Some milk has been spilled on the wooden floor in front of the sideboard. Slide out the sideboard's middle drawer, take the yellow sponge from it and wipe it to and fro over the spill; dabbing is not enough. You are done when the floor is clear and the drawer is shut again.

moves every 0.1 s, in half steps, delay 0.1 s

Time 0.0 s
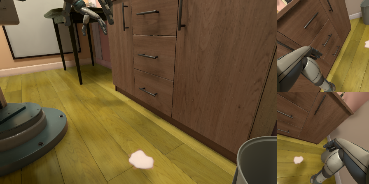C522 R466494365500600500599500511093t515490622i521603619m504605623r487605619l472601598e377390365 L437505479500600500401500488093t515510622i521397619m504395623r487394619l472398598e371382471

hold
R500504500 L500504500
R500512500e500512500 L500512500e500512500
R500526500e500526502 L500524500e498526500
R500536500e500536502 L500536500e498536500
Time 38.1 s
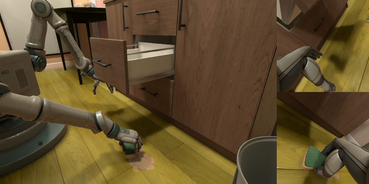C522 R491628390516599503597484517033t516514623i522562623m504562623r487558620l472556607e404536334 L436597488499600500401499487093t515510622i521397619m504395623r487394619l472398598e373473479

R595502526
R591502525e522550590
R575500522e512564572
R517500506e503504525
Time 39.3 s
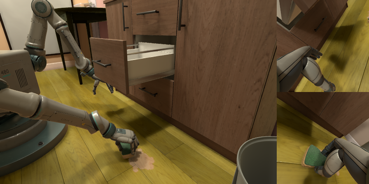C522 R483627389516599503597484517032t516515623i522563623m504563623r487558620l472556607e403532334 L436597488499600500401499487093t515510622i521397619m504395623r487394619l472398598e374473479

R552502484
R583504485
R587502485
R574502487
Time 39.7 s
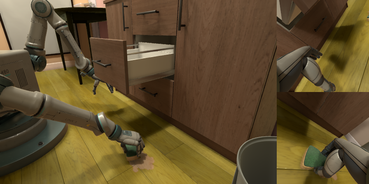C522 R493628386515599503597485517034t517512623i522562623m504562623r487558620l472556607e405532337 L436597488499600500401499487093t515510622i521397619m504395623r487394619l472398598e374473479

R562504488
R555504491
R553502493e513522556
R552500496
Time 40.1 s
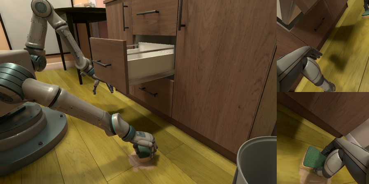C522 R506627383515599503597485518035t518511623i522562623m504562623r487558620l472556607e409533351 L436597488499600500401499487093t515510622i521397619m504395623r487394619l472398598e374473479

R548500496
R546502493
R519502486
R475502474e495458474
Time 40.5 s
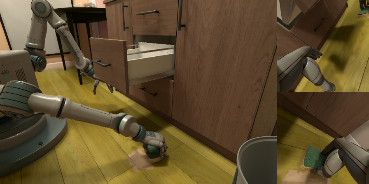C522 R515627383515599503597485517034t517513623i522562623m504562623r487558620l472556607e410546354 L436597488499600500401499487093t515510622i521397619m504395623r487394619l472398598e373473479

R446500464e496418471
R439504467
R446506473
R448504477
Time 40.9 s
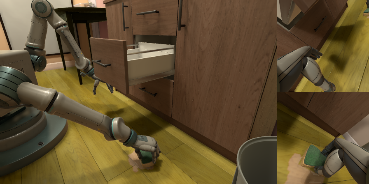C522 R505627376516599502597484517032t517515623i522563623m504563623r487558620l472556607e409535348 L436597488499600500401499487093t515510622i521397619m504395623r487394619l472398598e374473479

R441504471
R429502467
R424502464
R426500464
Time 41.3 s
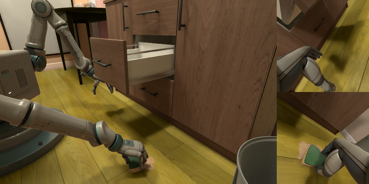C522 R492627370516599503597484517032t517516623i522563623m504563623r487558620l472556607e401534330 L436597488499600500401499487093t515510622i521397619m504395623r487394619l472398598e374473479

R446488473
R470470486
R482440488
R488422487
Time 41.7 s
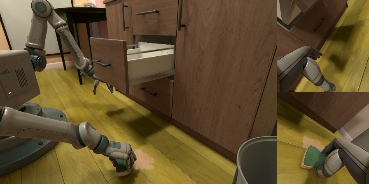C522 R482623365516599503597484517032t517515623i522563623m504563623r487558620l472556607e392532318 L436597488499600500401499487093t515510622i521397619m504395623r487394619l472398598e374473479

R494442491
R496478497
hold
hold
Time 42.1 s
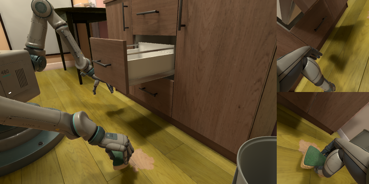C522 R480613363516599503597484517032t517515623i522563623m504563623r487558620l472556607e389523316 L436597488499600500401499487093t515510622i521397619m504395623r487394619l472398598e374473479

hold
R500494500 L500494500
R500484500e502480502 L500486500e500486500
R500472500e502468502 L500474500e504472501
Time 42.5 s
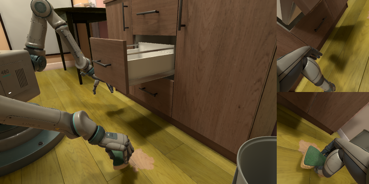C522 R480612363516599503597484517032t517515623i522563623m504563623r487558620l472556607e388523316 L436596488499600500401499487093t515510622i521397619m504395623r487394619l472398598e373473479

R502464500e502462500 L500464500e504462501
R500456500e500456500 L500454500e496456499
R500446500e498448502 L500446500e488452500
R500448500e498448502 L500448500e490454500
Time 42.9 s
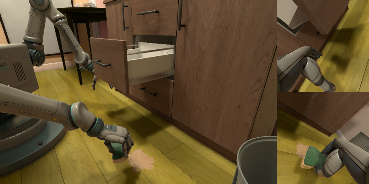C522 R480603363515599503597484517032t517515623i522563623m504563623r487558620l472556607e389514316 L436587488499600500401499487093t515510622i521397619m504395623r487394619l472398598e373465479

R500456500e500456500 L500456500e496458499
R500464500e500462500 L500462500e502460500
R500462500e500462500 L500462500e504460501
R500458500e500458500 L500460500e502458500
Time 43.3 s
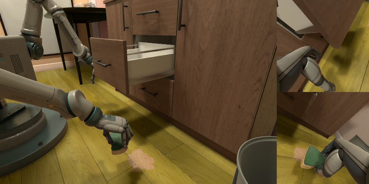C522 R480594363515599503597484517032t517515623i522563623m504563623r487558620l472556607e388504317 L436577488499600500401499487093t515510622i521397619m504395623r487394619l472398598e371455479

R500456500e500458500 L500458500e500460500
R500456500e500456500 L500458500e498458500
R500460500e500460500 L500460500e502460500
R500464500e502462500 L500462500e504460501
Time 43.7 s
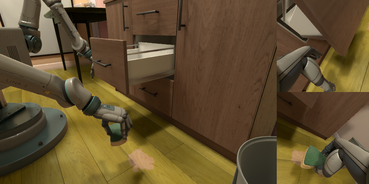C522 R480584363516599503597484517032t517515623i522563623m504563623r487558620l472556607e388495317 L436568488499600500401499487093t515510622i521397619m504395623r487394619l472398598e371446479

R500460500e500460500 L500460500e500460500
R500460500e500460500 L500460500e500460500
R500460500e500460500 L500460500e502460500
R500462500e500460500 L500462500e502460500
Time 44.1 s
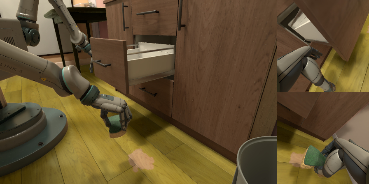C522 R480575363516599503597484517032t517515623i522563623m504563623r487558620l472556607e388486317 L436559488499600500401499487093t515510622i521397619m504395623r487394619l472398598e371437479

R500458500e500458500 L500460500e500460500
R500462500e500462500 L500462500e504462499
R500472500e502468498 L500472500e515464499
R500484500e502482498 L500484500e512478500
